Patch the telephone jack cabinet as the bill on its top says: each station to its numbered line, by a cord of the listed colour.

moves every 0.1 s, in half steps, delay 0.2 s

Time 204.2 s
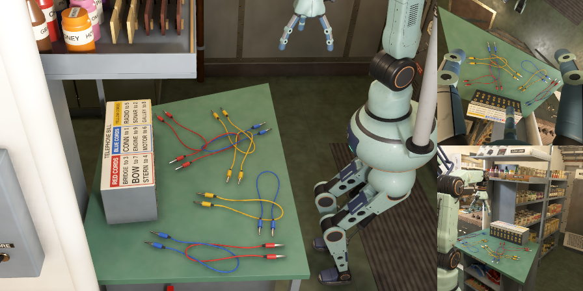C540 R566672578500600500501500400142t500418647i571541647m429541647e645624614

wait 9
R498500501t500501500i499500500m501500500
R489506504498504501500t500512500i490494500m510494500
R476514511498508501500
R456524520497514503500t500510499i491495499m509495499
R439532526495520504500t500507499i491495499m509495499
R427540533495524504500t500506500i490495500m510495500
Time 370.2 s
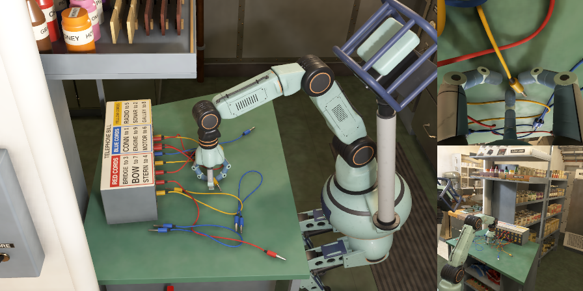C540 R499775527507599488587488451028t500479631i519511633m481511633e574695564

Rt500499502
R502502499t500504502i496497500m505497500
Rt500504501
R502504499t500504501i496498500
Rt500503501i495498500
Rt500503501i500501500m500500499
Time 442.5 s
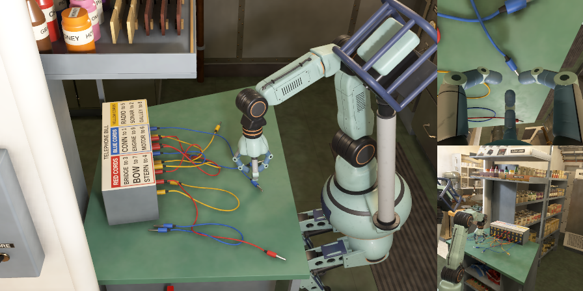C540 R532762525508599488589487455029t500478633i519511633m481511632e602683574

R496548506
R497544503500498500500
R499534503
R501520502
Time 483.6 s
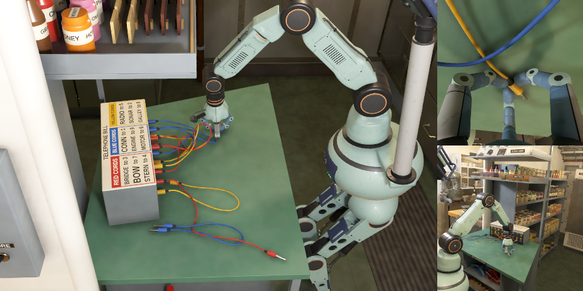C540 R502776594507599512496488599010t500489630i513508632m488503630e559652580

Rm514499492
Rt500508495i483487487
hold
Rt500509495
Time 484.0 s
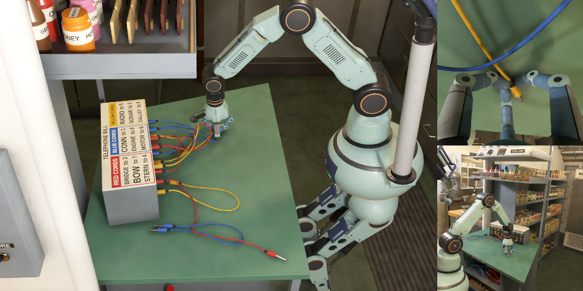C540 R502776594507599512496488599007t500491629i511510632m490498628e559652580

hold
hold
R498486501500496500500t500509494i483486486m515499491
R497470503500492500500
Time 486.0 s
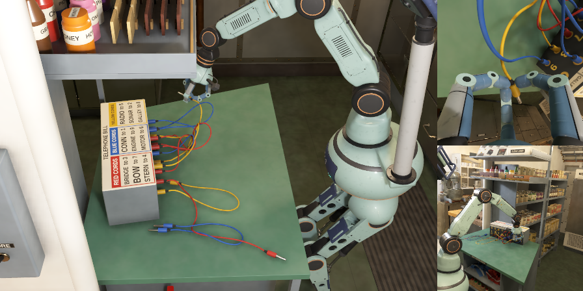C540 R477745598466593486408464483006t500492630i510511633m490498629e570643586

R454530466475440513500
R450534467479452507500
R453530475486470503500
R457522481492484501500
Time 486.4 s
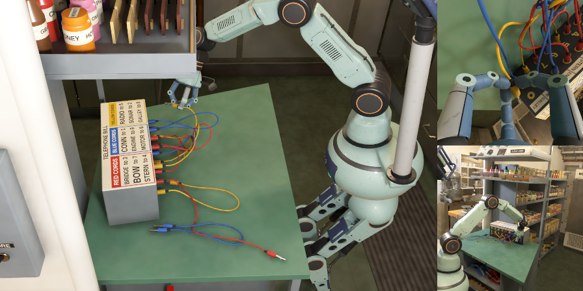C540 R467749589471584454431448450006t500492630i510511633m490498629e559655593

R469512490
R479508495
hold
hold
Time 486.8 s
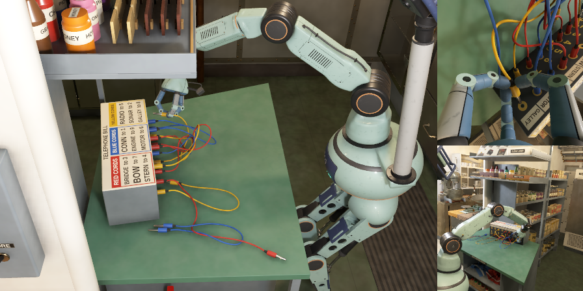C540 R459754585478580445439444443006t500492630i510511633m490498629e549668596

hold
R489502500498500505500
R480504497496500508500
R480504497498500505500
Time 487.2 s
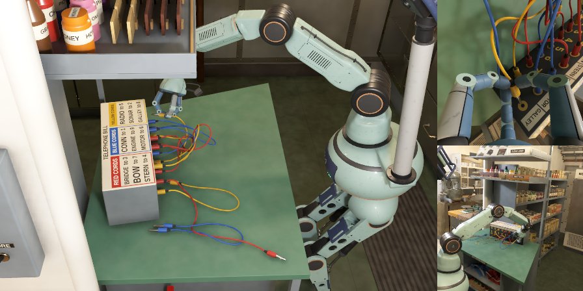C540 R458754584477580445439444444006t500492630i510511633m490498629e548669596

R484500497
R489496498
R491496499
hold
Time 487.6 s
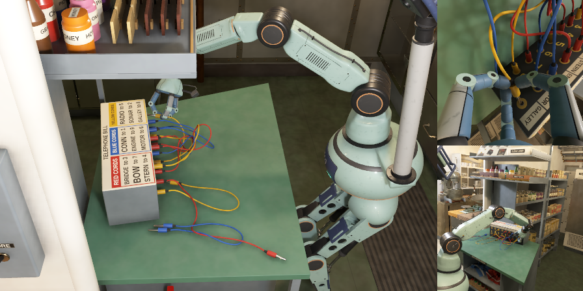C540 R453755584475578443441441445006t500492630i511511633m490498629e546672596

hold
hold
hold
R499496503501502502500
R498492505499502503500
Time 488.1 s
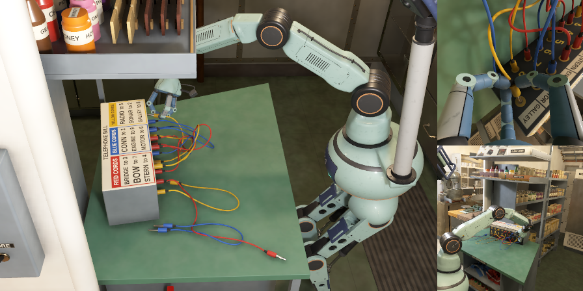C540 R452754584475578443442441445006t500492630i511511633m490498629e546673596

R496488506496504508500
R493488505494508513500
R491490503492512520500
R490494502489514523500t500510494i482485485m515499490
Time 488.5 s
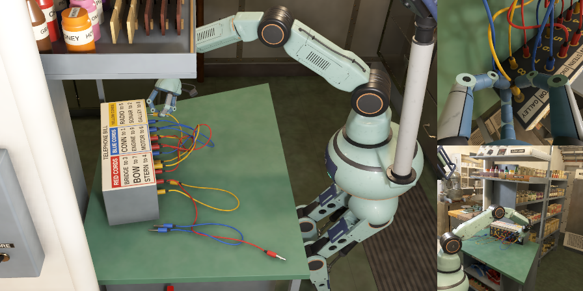C540 R452753584470576443443437447006t500492630i511511633m491498629e547672596

R489500500487514524500t500508495i484486487m514500492
R489500498490514525500t500506496i487487489m511501494
R489500498491512522500t500507496
R489500498490512520500t500508495i485487487m513501492
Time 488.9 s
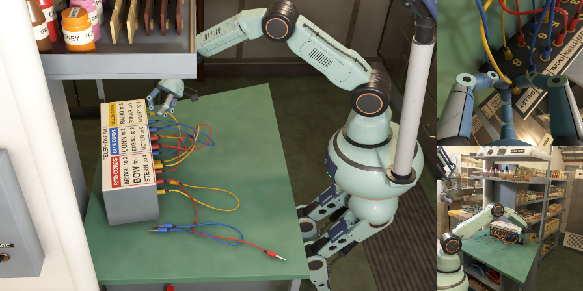C540 R449751584452565440450424458006t500492630i510511633m491498630e550667597

R489500500494508513500t500510494i484486486m515500491
Rt500511493i482485484m516499489
hold
hold
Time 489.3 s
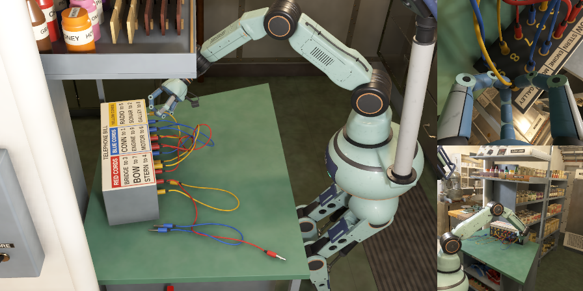C540 R448751584441555441456417465006t500491630i510510633m491497629e551665597

R482500496499502503500
R475500494498502505500
R475500494
R477500496499502503500
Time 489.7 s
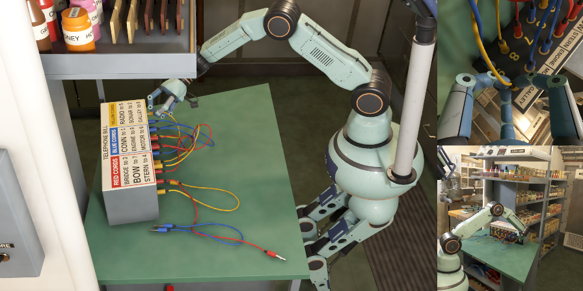C540 R447751584440554441457416466006t500491630i510510633m491497629e551666597

hold
R482500498
hold
hold
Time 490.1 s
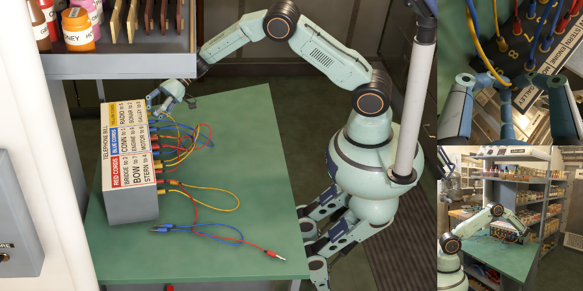C540 R446751584439553442458415467006t500491630i510510633m491497629e550667597

R491500499t500506497i490492493m508499495
R498500501t500501500i499500500m501500500
R500500500t500498500i501501500m498501500
R500502500t500496500i503501500m497502500
R506502500
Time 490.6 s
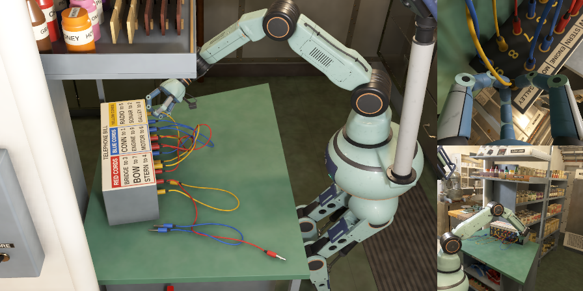C540 R446751584438553442458415468008t500490630i511511634m490497630e550666597

R515500501i502500499
R520494503502500499500i501500499m499501500
R523488504508500497500t500499501i500499500m498505502
R520480503517500494500t500498502i501498500m498507502
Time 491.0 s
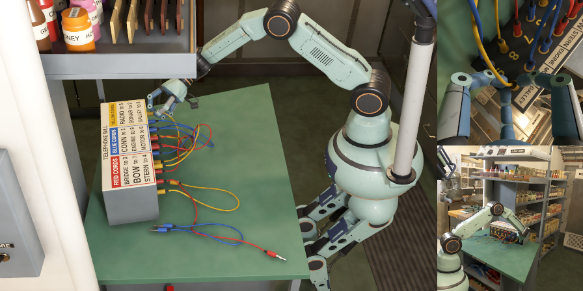C540 R448751584438553442458415467013t500487630i514512633m487498630e551665597

R516472503526502490500t500497502i501497500m498507502
R516468503532504488500m499505502
R513466502533504486500t500499500
R511466502534506483500m500502501
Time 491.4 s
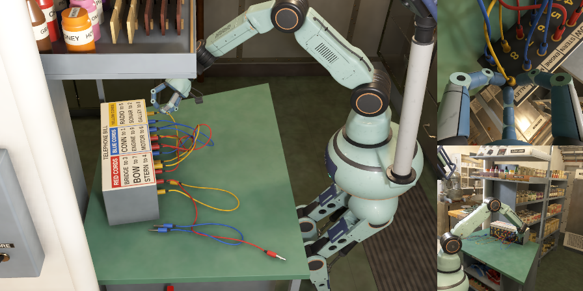C540 R452746585441566454453425453018t500483633i515509633m486506632e558655592

R509468501534508483500
R509468501533508484500
R510470503532510482500
R508476504526510484500
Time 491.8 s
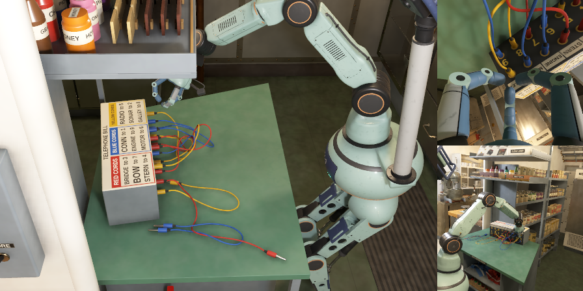C540 R455740586447580472444442441018t500483633i515509633m486508633e563649587

R505482502519508489500
hold
hold
hold
